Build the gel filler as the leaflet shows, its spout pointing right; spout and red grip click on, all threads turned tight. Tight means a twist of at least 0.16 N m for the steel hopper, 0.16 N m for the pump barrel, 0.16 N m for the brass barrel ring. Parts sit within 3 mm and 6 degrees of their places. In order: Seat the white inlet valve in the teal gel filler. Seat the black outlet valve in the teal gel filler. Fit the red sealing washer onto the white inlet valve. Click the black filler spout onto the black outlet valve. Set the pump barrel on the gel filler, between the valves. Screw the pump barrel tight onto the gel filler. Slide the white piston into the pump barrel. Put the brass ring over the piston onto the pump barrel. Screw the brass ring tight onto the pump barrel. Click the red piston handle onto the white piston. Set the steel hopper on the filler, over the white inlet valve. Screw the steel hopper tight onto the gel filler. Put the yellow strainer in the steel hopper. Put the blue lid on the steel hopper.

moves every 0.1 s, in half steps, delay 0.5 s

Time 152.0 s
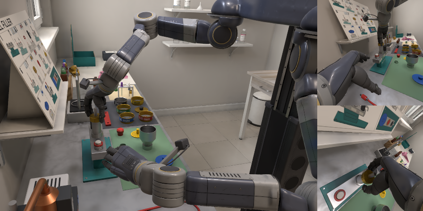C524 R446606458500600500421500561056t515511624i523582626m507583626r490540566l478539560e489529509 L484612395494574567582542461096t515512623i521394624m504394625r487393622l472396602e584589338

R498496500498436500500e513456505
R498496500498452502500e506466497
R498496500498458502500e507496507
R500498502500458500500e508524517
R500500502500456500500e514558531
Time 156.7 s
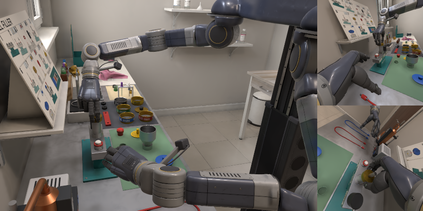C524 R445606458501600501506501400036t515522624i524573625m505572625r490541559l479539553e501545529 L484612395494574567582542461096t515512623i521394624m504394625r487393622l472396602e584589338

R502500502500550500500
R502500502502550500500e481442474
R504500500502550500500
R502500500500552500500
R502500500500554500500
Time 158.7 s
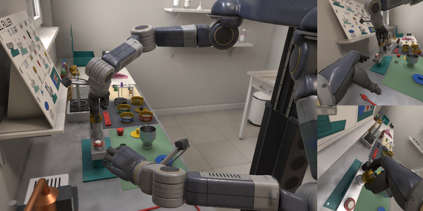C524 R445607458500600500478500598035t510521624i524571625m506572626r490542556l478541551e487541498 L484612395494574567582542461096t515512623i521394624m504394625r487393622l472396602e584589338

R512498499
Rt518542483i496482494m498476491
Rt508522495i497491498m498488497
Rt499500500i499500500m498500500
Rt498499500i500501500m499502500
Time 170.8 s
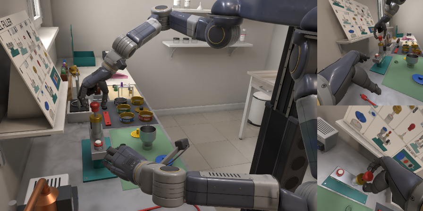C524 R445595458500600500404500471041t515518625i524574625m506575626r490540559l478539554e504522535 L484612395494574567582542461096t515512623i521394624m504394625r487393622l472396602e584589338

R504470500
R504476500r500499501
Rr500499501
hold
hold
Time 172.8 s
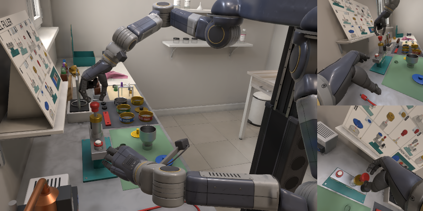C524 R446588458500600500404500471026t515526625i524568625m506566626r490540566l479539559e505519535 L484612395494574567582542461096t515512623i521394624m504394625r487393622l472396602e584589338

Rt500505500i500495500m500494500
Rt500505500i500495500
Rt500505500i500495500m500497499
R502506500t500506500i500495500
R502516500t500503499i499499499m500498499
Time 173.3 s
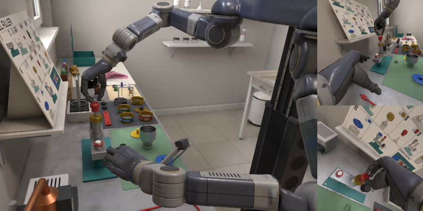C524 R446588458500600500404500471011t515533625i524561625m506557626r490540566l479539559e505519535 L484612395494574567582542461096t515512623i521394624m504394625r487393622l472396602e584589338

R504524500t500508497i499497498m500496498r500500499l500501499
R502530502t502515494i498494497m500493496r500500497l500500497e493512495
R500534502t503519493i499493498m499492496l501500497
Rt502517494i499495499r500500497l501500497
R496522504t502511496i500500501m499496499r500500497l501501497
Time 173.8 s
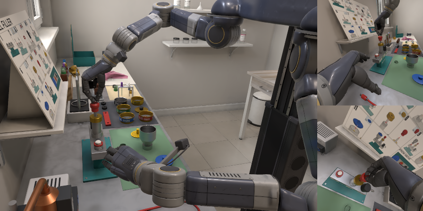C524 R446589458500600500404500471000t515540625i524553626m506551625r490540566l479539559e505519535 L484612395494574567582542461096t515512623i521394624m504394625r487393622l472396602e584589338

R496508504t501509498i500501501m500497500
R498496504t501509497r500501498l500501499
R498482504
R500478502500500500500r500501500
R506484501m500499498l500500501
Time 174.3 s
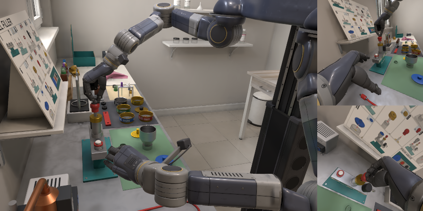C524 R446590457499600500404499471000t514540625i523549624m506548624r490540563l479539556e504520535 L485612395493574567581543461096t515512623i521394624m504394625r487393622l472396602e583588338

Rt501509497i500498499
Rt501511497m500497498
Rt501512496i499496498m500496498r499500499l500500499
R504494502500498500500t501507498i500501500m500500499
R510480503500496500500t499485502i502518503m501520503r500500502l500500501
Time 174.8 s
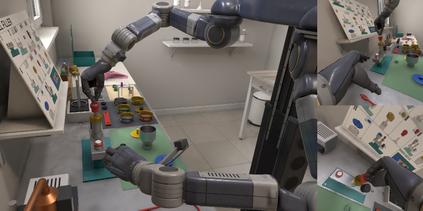C524 R445588458500600500404500471000t515541624i523551625m506548625r490541560l479540554e505519535 L484612395494574567582542461096t515512623i521394624m504394625r487393622l472396602e584589338

R521474510500490500500t499460502i503538503m501537503r500500502l501498503e517480512
R534480518500482500500t499453500i502542500m500544500e531480525
R543490523500472500500t500465498i498531497m499531497r500500502l501499503
R547500523500466500500r500500502l500500502
R547508523500464500500r500500502
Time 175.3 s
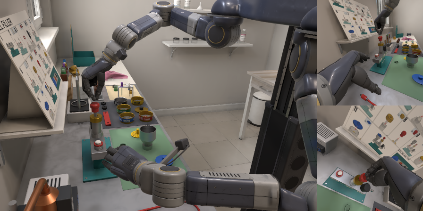C524 R446586458500600500404500470000t515543624i523551625m507550625r490541560l478540554e506518535 L484612395494574567582542461096t515512623i521394624m504394625r487393622l472396602e584589338

R545512523500464500500r500500502l500500501
R545514523500464500500m500501500
R545516521500462500500
R543518521500462500500r500499501
R543522521500462498500
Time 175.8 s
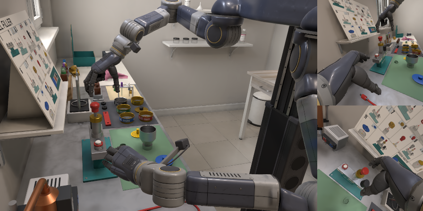C524 R455583463500600501412500452086t515496625i524598626m507597625r490541564l479539558e515515543 L484612395494574567582542461096t515512623i521394624m504394625r487393622l472396602e584589338

R543524521500462498500e534534518
R541524522500462500500
R540526520500462500500
R540528520500462500500
R538528520500464500500
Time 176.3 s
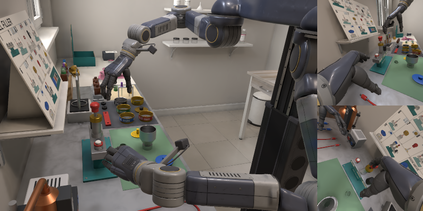C524 R468588469500600500437500422090t515494624i524599625m507599625r490540566l479538559e530525553 L484612395494574567582542461096t515512623i521394624m504394625r487393622l472396602e584589338

R536530518500464500500
R536532518502462500500e510524501
R536534518502462500500e506520499
R534534516500464500500e504522498
R532536515500464500500e500522496
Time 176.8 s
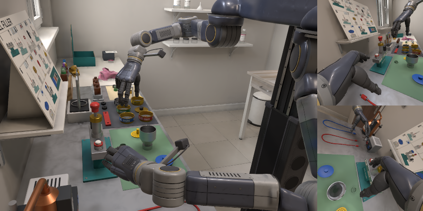C524 R478594475500600500465500406090t515494624i524599625m507599625r490540566l479538559e537534556 L484612395494574567582542461096t515512623i521394624m504394625r487393622l472396602e584589338

R528538515500462500500
R528542513500462500500
R523544509500466500500
R519544508502472500500
R513542507502478500500e483512492
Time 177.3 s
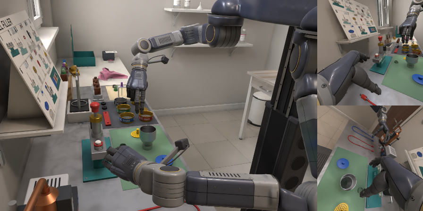C524 R487604480500600500500500400090t515494624i524599625m507599625r490540566l479538559e541542556 L484612395494574567582542461096t515512623i521394624m504394625r488393622l472396602e584589338

R508536503500488500500
R504522500500496500500
R504508500
hold
hold
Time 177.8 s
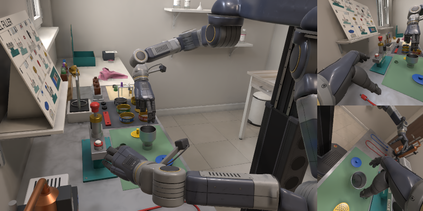C524 R493615483500600500532500405090t515494624i524599625m507599625r490540566l479538559e539548554 L484612395494574567582542461096t515512623i521394624m504394625r487393622l472396602e584589338

hold
R500508500500500502500
R500520500
R500532498
R500538498
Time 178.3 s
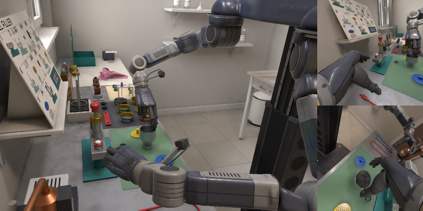C524 R494621483501600500538500407090t515494624i524599625m507599625r490540566l479538559e538550553 L484612395494574567582542461096t515512623i521394624m504394625r488393622l472396602e584589338

R500534498
R500528498e495512494
R502524500e496508496
R504518500e500510496
R502508500e500504498
hold
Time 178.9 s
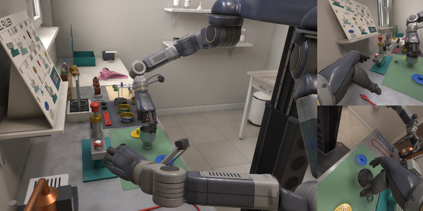C524 R494628483500600500538500407090t515494624i524599625m507599625r490540566l479538559e537554552 L484612395494574567582542461096t515512623i521394624m504394625r487393622l472396602e584589338

hold
Rt500504500i500495500m500495500
Rt500505500i500494500
Ri500494500m500495500
Rt500504500i500494500m500495500
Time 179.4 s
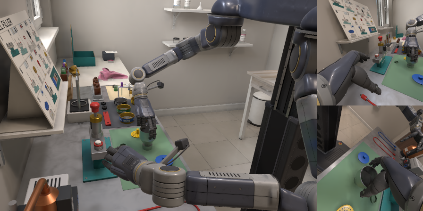C524 R494634483500600500538500407090t515494624i524599625m507599625r490540566l479538559e537557551 L484612395494574567582542461096t515512623i521394624m504394625r487393622l472396602e584589338

Rt500504500i500494500m500495500
Rt500504500i500494500m500495500
Rt500504500i500494500m500495500
Rt500504500i500499500m500495500
Rt500504500i500501500m500495500
Rt500499500m500499500
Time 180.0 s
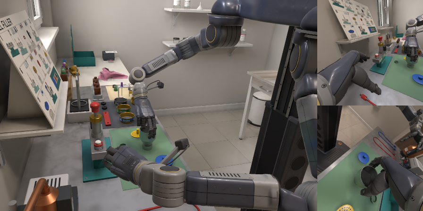C524 R494633483500600500538500407078t515500625i523592625m507593625r490540566l479538559e537556551 L484612395494574567582542461096t515512623i521394624m504394625r487393622l472396602e584589338

Rt501512500i500491500m500494499r500500499l500501499
Rt501527498i499485500m500487498r500500497l501501498
R502498500t502538494i499480498m499482496l501500497
R502484500r500500497l501500497
R502466500t503538493i498480497m500481496r500500497
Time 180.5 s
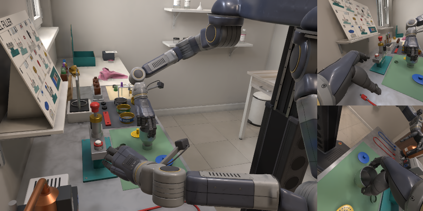C524 R494633483500600500538500407068t515504624i524588625m506587625r490540566l479538559e537556551 L484612395494574567582542461096t515512623i521394624m504394625r487393622l472396602e584589338

R497444494500496502500i498480498r500500497l500500498
R493426489498492502500r500500497l500500498e480466504
R483412478500488500500e460456499
R474408469500482500500r500501497l500501498e442456488
R465412458500480500500e431462478
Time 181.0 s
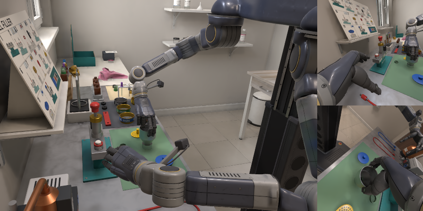C524 R494631483500600500538500407064t514506625i524585625m506585625r490540563l479539556e537556551 L484612395494574567582542461096t515512623i521394624m504394625r487393622l472396602e584589338

R456418451500482500500e422462467
R451424443500482500500r500501498l500501499e416464455
R447430440500480500500e415470443
R442440436500480500500e416474431
R438448433500482500500r499501499l500501499e419476421
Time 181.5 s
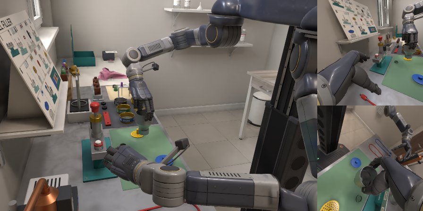C524 R489610478499600500548500412064t515506625i524585625m507585625r490540559l479540553e529546551 L484612395494574567582542461096t515512623i521394624m504394625r487393622l472396602e584589338

R436458429500482500500e421478408
R435470427500480502500e428484399
R433486425500482502500e435488389
R436504429500482502500e447496383
R449524443500486502500e462508398
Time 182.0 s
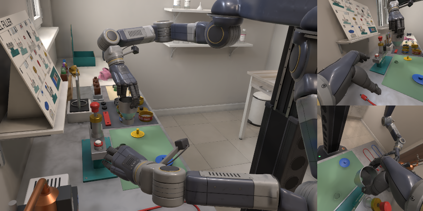C524 R473591461500600500564500423064t515507625i524585625m507585625r490541556l478541552e507537538 L484612395494574567582542461096t515512623i521394624m504394625r487393622l472396602e584589338

R467540461500490502500e479518424
R484542484e491520457
R496530496
R500516502
R502504502500500500500
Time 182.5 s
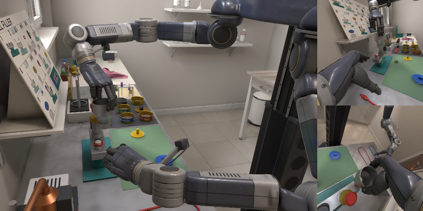C524 R453589440500600500577500436064t515507625i524585625m506585625r490542556l478542551e487534505 L484612395494574567582542461096t515512623i521394624m504394625r487393622l472396602e584588338

hold
hold
R504504500
R506510499502500502500
R506512499
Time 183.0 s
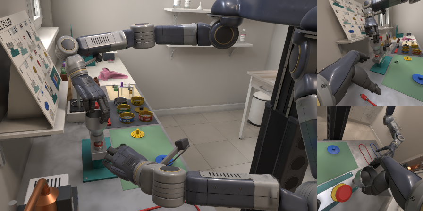C524 R451596438500600500578500438064t515507625i524585625m507585625r490542556l478542551e486537499 L484612395494574567582542461096t515512623i521394624m504394625r488393622l472396602e584589338

R506512499502500500500
R504512500
R504514500
R502512500
R502512502
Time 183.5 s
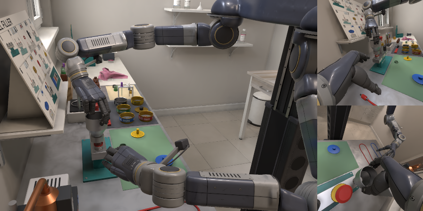C524 R451598437499600501578501438064t515507625i524585625m507585625r490542556l478542551e486538499 L484612395494574567582542461096t515512623i521394624m504394625r487393622l472396602e584589338

R502512502
R502512502500504502500
R502506500500526500500e504504522
R502502500500552500500
R500502500500576500500e525504580
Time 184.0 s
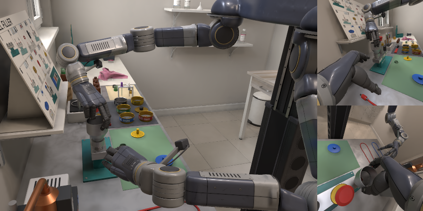C524 R452602437500600502578501438064t515507625i524585625m507585625r490542556l478542551e486540498 L484612395494574567582542461096t515512623i521394624m504394625r487393622l472396602e584589338

R500502502500594500500
R500502502500602500500e536492587
R500502502500602500500
R502502500500588502500e519450546
R502502500500574502500e506430521
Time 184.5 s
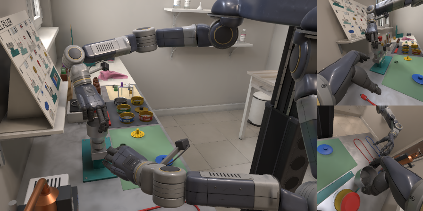C524 R451604437500600502559502419064t515506625i524585625m507585625r490542556l478542551e488542504 L484612395494574567582543461096t515512623i521394624m504394625r487393622l472396602e584589338

R500502500500568500500
R502502500500562500500e494422487
R502502502500554500500t504538493m499483497r500501500e491420471
R502502502500550500500e491448471
R504502500500550498500e495498491
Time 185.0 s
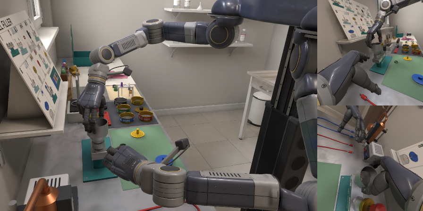C524 R451604437501600502475502403064t515506625i524585625m507584625r490542556l478542551e496536524 L484612395494574567582542461096t515512623i521394624m504394625r487393622l472396602e584589338

R504502500502560498500e494550505
R504502500502574500500e490584499
R502502502500586500500
R502500500500594500500
R502500500502600500500e465526419
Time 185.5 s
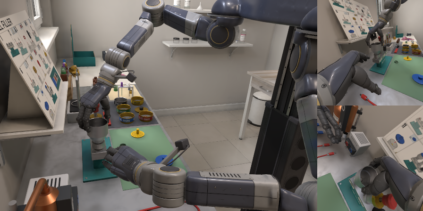C524 R451604438502600500429502430064t515506624i524585625m506584625r490543556l478542551e495517521 L484612395494574567582542461096t515512623i521394624m504394625r487393622l472396602e584589338

R502500500502604500500
R504500500502598500500e474528412
R504500500500582500500e482510426
R504500500500558498500
R502500500502528498500
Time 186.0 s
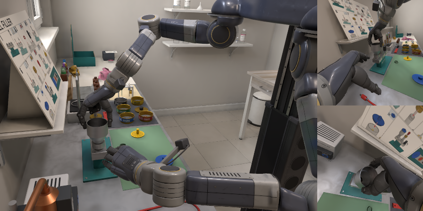C524 R451604438502600498400502499064t515506624i524585625m506584625r490543556l478542551e492531517 L484612395494574567582542461096t515512623i521394624m504394625r487393622l472396602e584588338

hold
R502500500500502500500
hold
hold
Rt503524498i499488499m500489498
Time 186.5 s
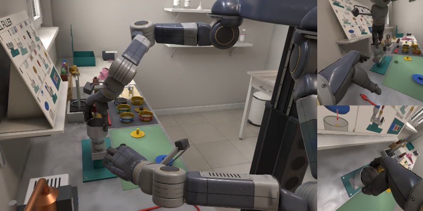C524 R451604438500600497424502565064t514506624i523585625m506584625r490543556l478542551e486536498 L484612395494574567582542461096t515512623i521394624m504394625r487393622l472396602e584589338

Rt500504500i500498500m500498500
Rt500499500i500501500m500501500
Rt500498500i500502500m500502500
Rt500497500i500503500m500503500
Rt501495500i500506500m500506500r500499501l500499501
Rt501492500i500510500m500511500r500497503l500500503
Rt501495500i500507500m501508500r500498506l501498505
Rl501499503
Rt500501500r500500503l501498505
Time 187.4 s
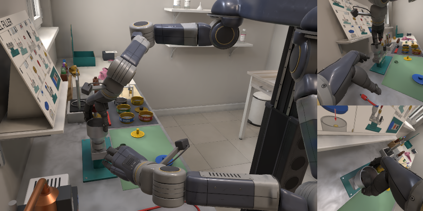C524 R451604438500600498425502567068t514503624i524587625m506586625r490543556l478542551e486536496 L484612395494574567582542461096t515512623i521394624m504394625r487393622l472396602e584589338

R502498502500490500500r500500502
R502498500500466500500t500501500r500500502e503484524
R500500500500440500500r500500502l500500502
R500500502500418500500r500500502e516476567
R502498502500404500500r500500502
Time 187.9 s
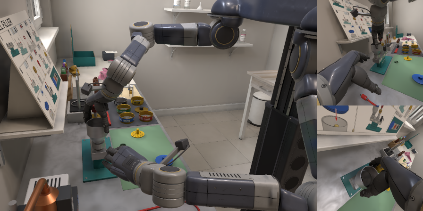C524 R451604438500600498425502566085t515496624i524596625m506597625r490540561l478540555e486536496 L484612395494574567582542461096t515512623i521394624m504394625r487393622l472396602e584589338

R502498502500398500500e530478583
R502498502498402502500r500500501e532474573 Le498496500
R504498500498412502500
R504500500500420500500e520460532
R500500500500430500500
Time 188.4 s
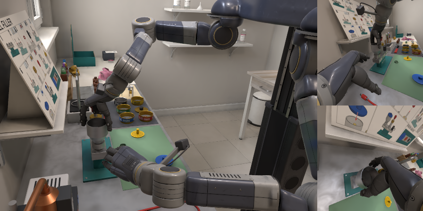C524 R451604438502600499402502521084t515497624i524596625m507597625r490540565l478539560e489531510 L484612395494574567582542461096t515512623i521394624m504394625r487393622l472396602e584589338

R498496500498442500500
R500496500498448500500
R500498502500448502500
R502500500500444502500e508582515
R504500500498438500500e511614509
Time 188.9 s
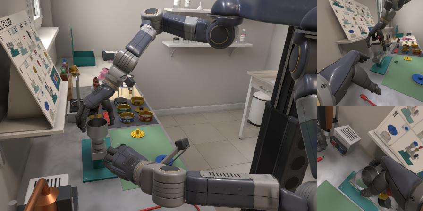C524 R452605438502600501416502445084t515497624i524596625m507597625r490540566l478539560e495524522 L484612395494574567582542461096t515512623i521394624m504394625r487393622l472396602e584589338

R504500502498432500500e509612491
R502500502500424502500
R502500500500412502500
R502498500500402502500
R502498500500398502500
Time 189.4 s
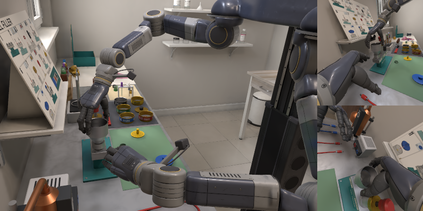C524 R451604437501600501455501411084t515497624i524596625m507597625r490540566l478539560e497531526 L484612395494574567582543461096t515512623i521394624m504394625r487393622l472396602e584589338

R504498500500408500500
R504498500500424500500e470476413
R502498502500448502500
hold
R502498504502496500500
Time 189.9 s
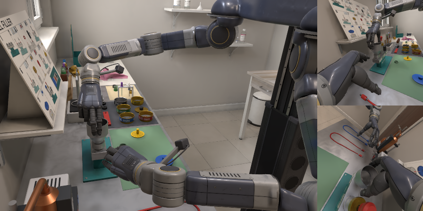C524 R451604438500600500530500405084t515497624i524596625m507597625r490540566l478539560e494548516 L484612395494574567582542461096t515512623i521394624m504394625r487393622l472396602e584589338

hold
hold
R500500500500500502500t500505500i500495500m500495500
hold
Rt500505500i500495500m500495500
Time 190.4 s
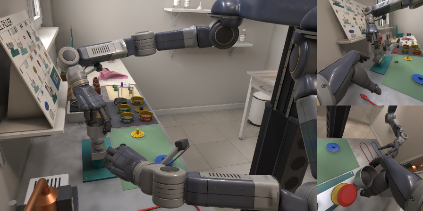C524 R451604437500600499578499438084t515497624i524596625m507597625r490540566l478539560e487545498 L484612395494574567582542461096t515512623i521394624m504394625r487393622l472396602e584589338

R504498502t500505500i500495500m500495500
Rt500505500i500495500m500495500
Rt500505500i500495500m500495500
Rt500501500i500501500m500499500
Rt501513500i500494500m500494499r500500499l501500499
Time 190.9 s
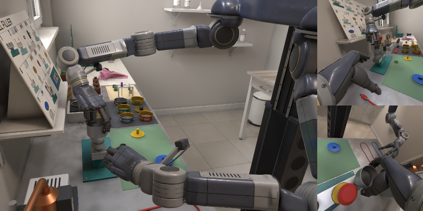C524 R451604437500600500579500438075t515502624i524592625m507592625r490540566l478539560e487544498 L484612395494574567582542461096t515512623i521394624m504394625r487393622l472396602e584589338

Rt501527498i499487500m500488499r500500497l501500497
Rt502538494i499480499m499482497
R502498502500514500500r500500497
R502500502500538500500t502537492i498480498m500481496r500500497l501500497
R502500502500564500500
R502500502500586500500r500500497e534518587
R502500502498598500500t503537493r500501497l500500498
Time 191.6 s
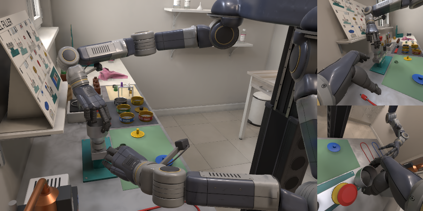C524 R451604438500600500578500438065t515508625i524588625m506587625r490540564l479539558e487544498 L484612395494574567582542461096t515512623i521394624m504394625r488393622l472396602e584589338

R502500502498600500500e541500582
R504500500500594500500
R504500500500582500500t504537493r500501498l500501498
R502500500498572500500
R502500500500568500500
